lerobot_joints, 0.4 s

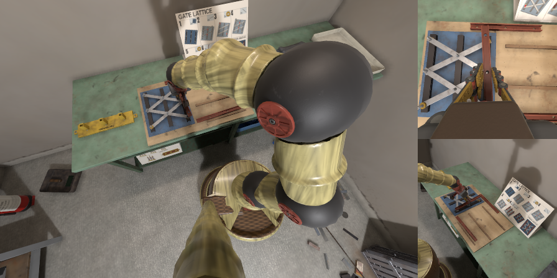R joints -35 -6 35 101 -19 25 31, 533 312 97, 44 14 -89, 34 -94 2, 22. Torso joints 26. Base. Camera 30 191 711, 36 -2 -93, -6 -100 0
{"j1.pos": -35.5, "j2.pos": -6.4, "j3.pos": 35.2, "j4.pos": 100.6, "j5.pos": -19.0, "j6.pos": 25.2, "j7.pos": 30.8, "grip.pos": 16, "t1.pos": 25.8, "forward.pos": 0.0, "left.pos": 0.0, "turn_left.pos": 0.0}

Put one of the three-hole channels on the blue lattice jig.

{"j1.pos": -36.7, "j2.pos": -6.9, "j3.pos": 37.2, "j4.pos": 100.1, "j5.pos": -23.9, "j6.pos": 24.6, "j7.pos": 39.9, "grip.pos": 12, "t1.pos": 25.9, "forward.pos": 0.0, "left.pos": 0.0, "turn_left.pos": 0.0}
